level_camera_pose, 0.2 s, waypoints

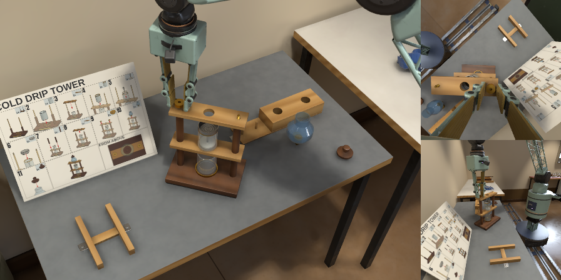R -54 981 1043, 0 100 0, -94 0 35, 35. Base. Camera 1275, 2 74 67, 100 -3 0
R486745511500600500406500535035 B500500500

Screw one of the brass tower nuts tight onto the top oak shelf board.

R486745511500600500400500500035
